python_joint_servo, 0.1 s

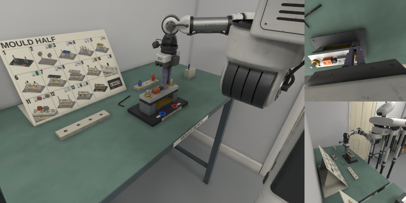R joints 86 101 -88 124 -80 86 31, 607 -159 99, 1 0 -100, 11 -99 0, 9. Torso joints 673. Base. Camera 137 403 418, 60 -62 -51, -70 -71 4
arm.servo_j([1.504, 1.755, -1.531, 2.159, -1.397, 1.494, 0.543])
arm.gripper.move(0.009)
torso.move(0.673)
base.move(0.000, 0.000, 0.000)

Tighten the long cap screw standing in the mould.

arm.servo_j([1.513, 1.797, -1.555, 2.154, -1.369, 1.454, 1.080])
arm.gripper.move(0.000)
